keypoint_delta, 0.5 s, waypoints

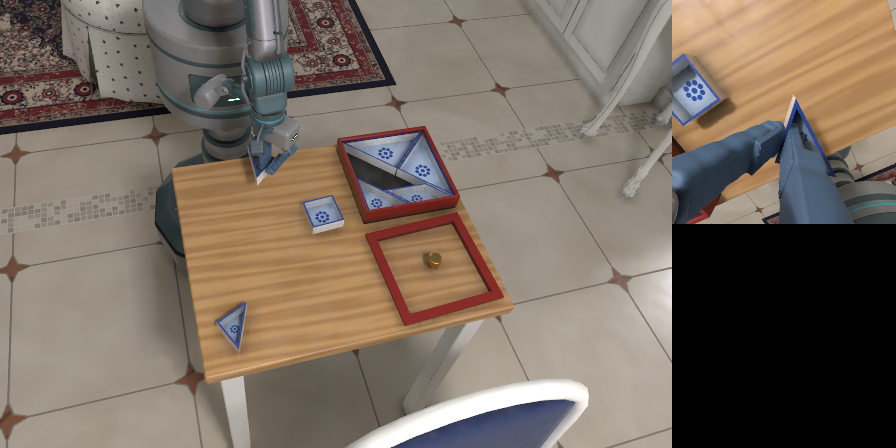R -58 931 798, -1 100 -1, -87 0 48, 2. Base. Camera 1007, 8 81 58, 100 -9 0

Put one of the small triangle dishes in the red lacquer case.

R675503554499500504507500500 B500500500
